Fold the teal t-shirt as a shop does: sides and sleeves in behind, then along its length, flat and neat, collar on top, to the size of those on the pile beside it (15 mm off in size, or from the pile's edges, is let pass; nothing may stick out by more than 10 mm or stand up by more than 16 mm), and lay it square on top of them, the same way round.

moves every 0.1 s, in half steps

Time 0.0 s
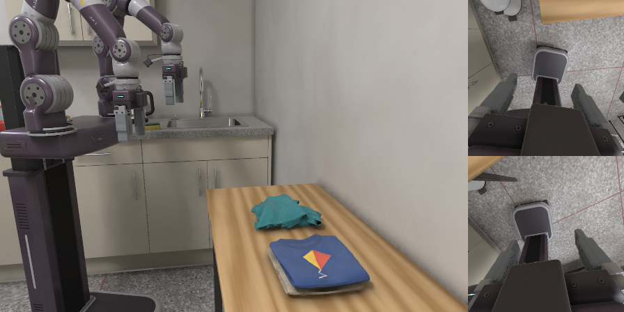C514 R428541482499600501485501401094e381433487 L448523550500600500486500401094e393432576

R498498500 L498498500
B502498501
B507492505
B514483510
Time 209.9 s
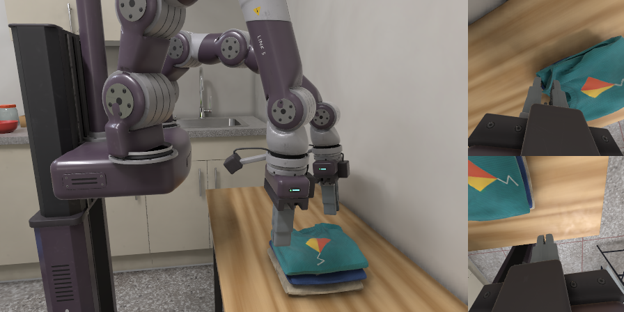C514 R520571384496600506514506401002e497450392 L559581441511599493452499412018e503483471

L498494502502500500500
hold
hold
L493500495500496502493
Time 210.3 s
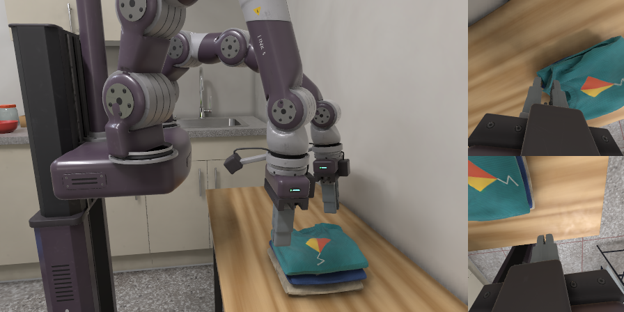C514 R520571384496600506514506401002e497450392 L559580441511599494452500412018e503483471

L490500487503492506500
L487504479505488509496
L489508477505486509500
L492516485503490508500
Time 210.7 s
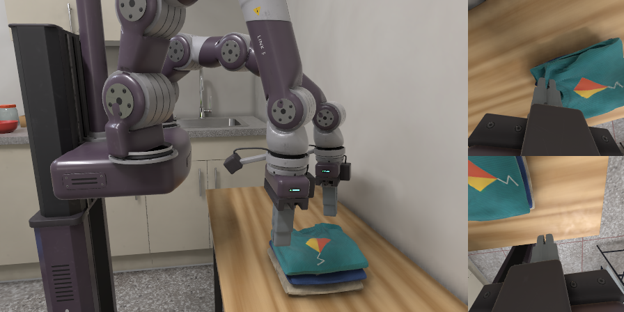C514 R520571384496600506514506401002e497450392 L558582437505600497460500409004e504486467

L497522494500494504500
L500528500500498502500
L502530504
L502532504
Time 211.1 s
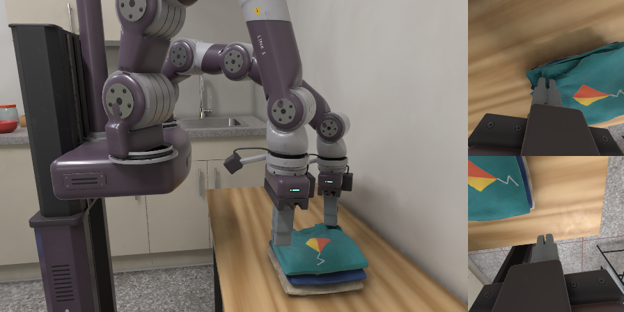C514 R520571384496600506514506401002e497450392 L558587437503600499462500408004e505492466

L500530504
L500522504
L500514504500500498497
L498506502
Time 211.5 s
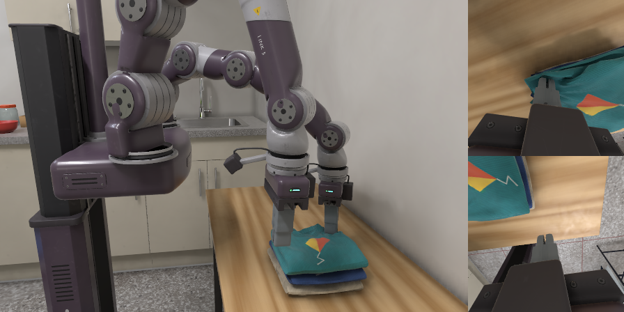C514 R520571384496600506514506401002e497450392 L559593437503600499462500408000e506496466

L496502500500500500506
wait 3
L498498502
hold
hold
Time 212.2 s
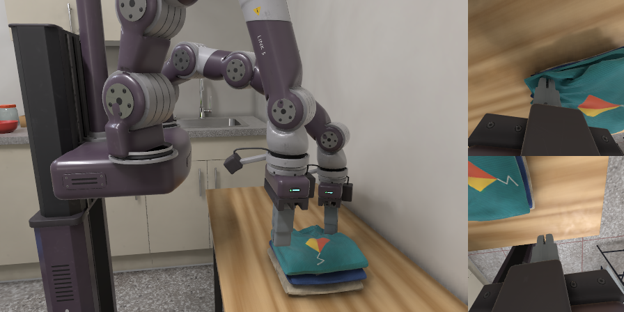C514 R520571384496600506514506401002e497450392 L558593437503600499462500408002e506496466

L498502500
L498506500
hold
L498502502
hold
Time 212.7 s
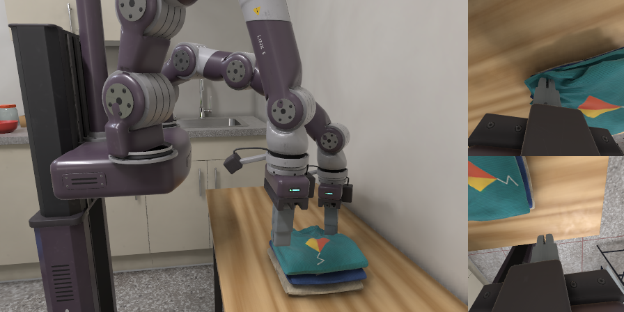C514 R520571384496600506514506401002e497450392 L558594437503600499462500408002e507497465

hold
L498488502
L498470502
L498448502
R498496502 L495434507
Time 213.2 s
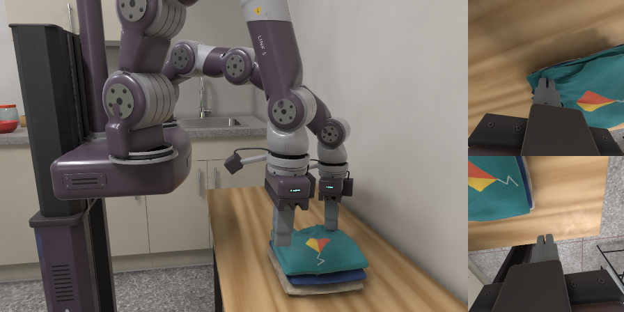C514 R520571384495600506514506401002e497450392 L558588437503600499462500408002e506493466

L491432523
L483436542500500498500
L474442564
L468448583
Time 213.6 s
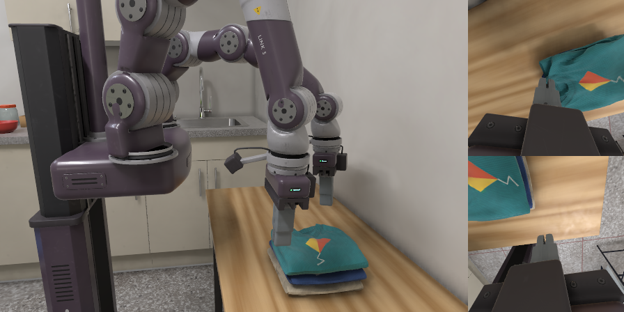C514 R520571384495600506514506401002e497450392 L556575445505600498462500408002e502478472

L463458591500498500500
L463468591500496500500
L462476587502494502500
L464480585502492502500
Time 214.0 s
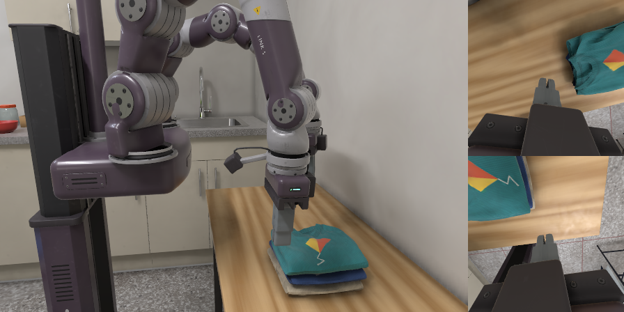C514 R520570384495600506514506401002e497450392 L548568463505600497464500407002e495466482

L464482583502492502500
L462484585502492502500
L460484587502492502500
L460486587502490502500
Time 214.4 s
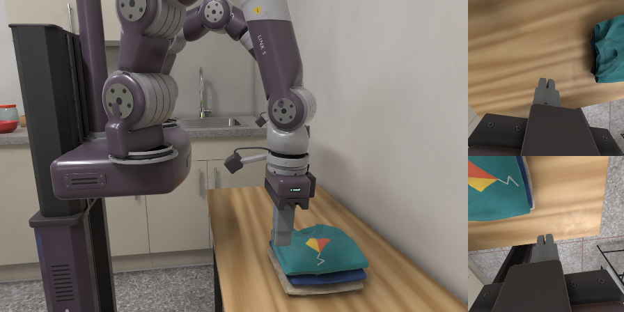C514 R520571384495600506514506401002e497450392 L541565480505600498470500405002e489459492

L458488588504490502500
L458492588504492502500
L460494583502492502500
L465496575502492502500
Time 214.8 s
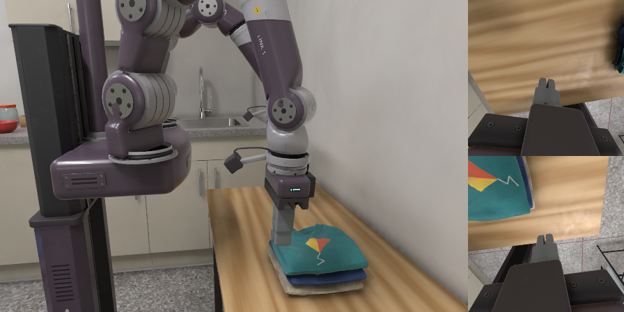C514 R520570384496600506514506401002e497450392 L532563497505600499476500403002e483454500

L471496558502494502500
L479498541
L489500522
L495500509
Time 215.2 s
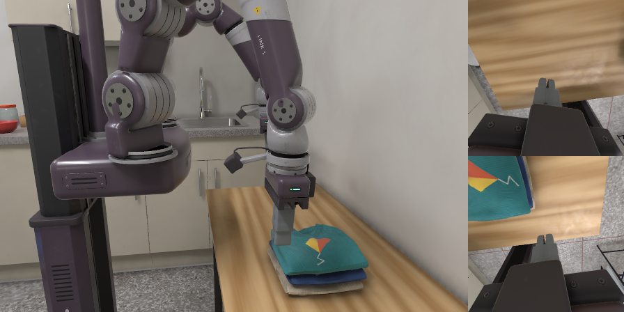C514 R520570384496600506514506401002e497450392 L528563506504600500479501402002e481453504

hold
hold
R509500505498500500516
R519500510498500498500
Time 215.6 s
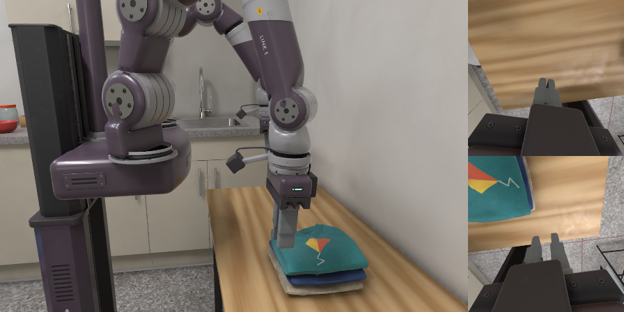C514 R521571385495600505514506401018e497450392 L528563506504600500478501402002e481453504

R536504518
R549506524498500496500
R560510529
R566512530498500496500
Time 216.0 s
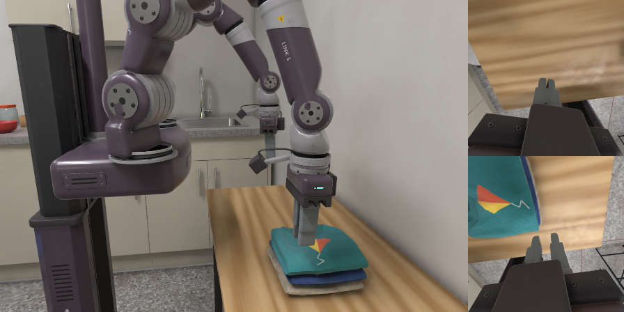C514 R532573390497600503514504401018e503453396 L528563506504600500478501402002e481453504

R568514532496500497500
R568516532495500495500
R568518532
R568518532498500496500
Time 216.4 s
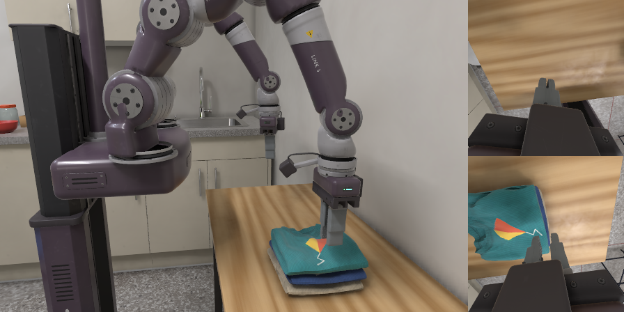C514 R547576396498600500514500401018e511459401 L528563506504600500478501402002e481453504

R575520533
R577524533
R564530530
R548536526
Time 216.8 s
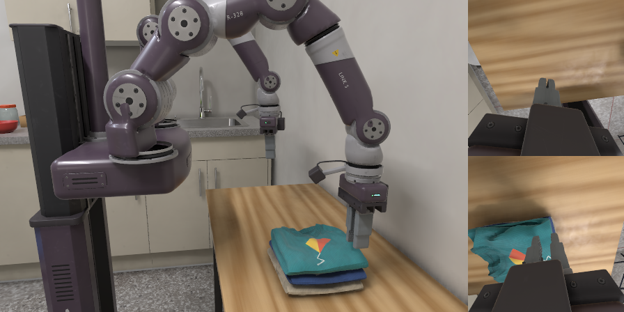C514 R562582403499600499514500401018e520468405 L528563506504600500478501402002e481453504

R524548517
R507554511
R500546504
R498530502
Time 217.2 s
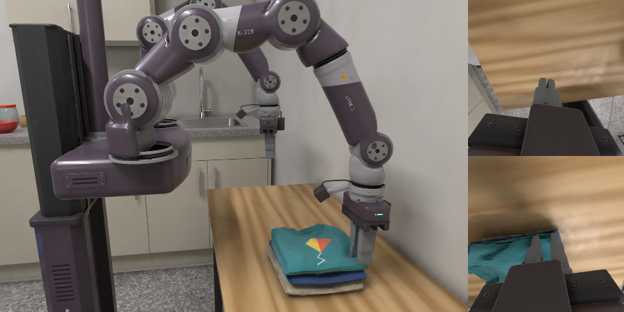C514 R564592405499600499514500401018e525477407 L528563506504600500478501402002e481452504

R498516500
hold
hold
hold
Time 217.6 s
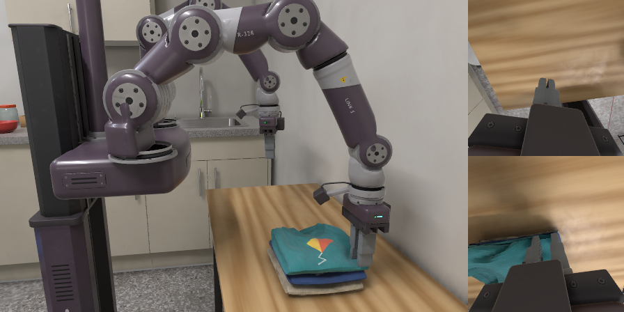C514 R564593405500600499514500401018e525478407 L528563506504600500478501402002e481453504

hold
R496494500
R496480502
R497468504
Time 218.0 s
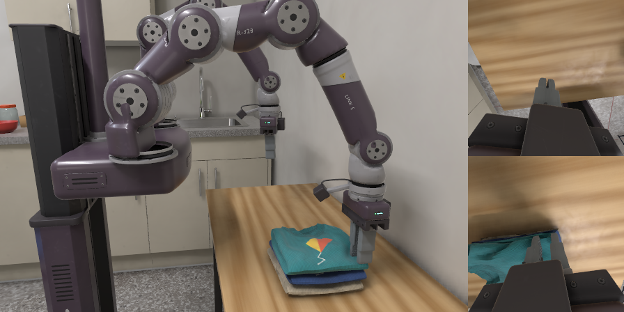C514 R564590405499600500514500401018e525477407 L528563506504600500478501402002e481453504

R495460511
R493468529
R494482547
R494494551
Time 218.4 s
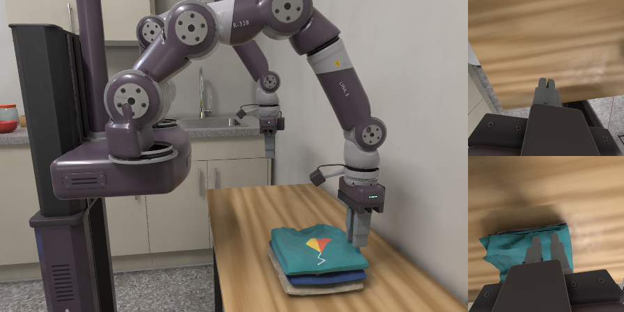C514 R563585412500600499514499401018e522472410 L528563506504600500478501402002e481453504

R494504547
R494524533
R496542519
R497540508
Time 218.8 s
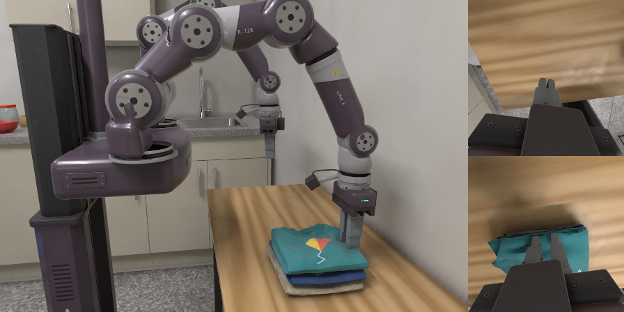C514 R562591418499600499514499401018e524476415 L528563506504600500478501402002e481453504

R498528504
R496514502
R496510500
R496510500502500500500
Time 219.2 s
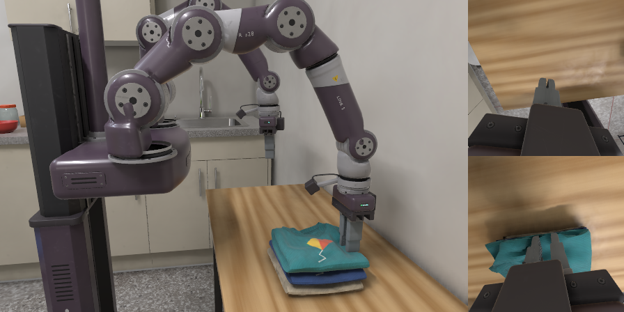C514 R563593418500600499514499401018e525478415 L528563506504600500478501402002e481453504

R496510500
hold
hold
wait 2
R496496500
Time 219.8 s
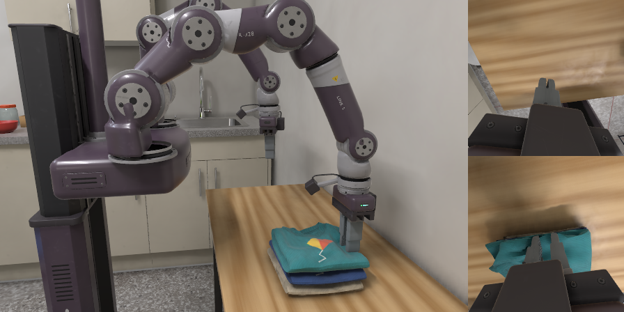C514 R563592418500600500514500401018e525478415 L528563506504600500478501402002e481453504

R496482502
R497470504
R495460511
R493468529
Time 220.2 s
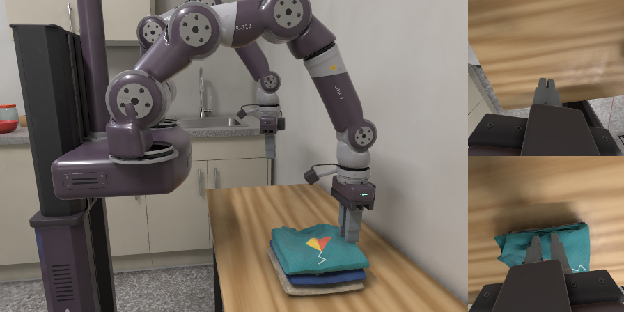C514 R562586420500600500514500401018e522473416 L528563506504600500478501402002e481453504

R492482547
R490494554
R494502547
R494524533
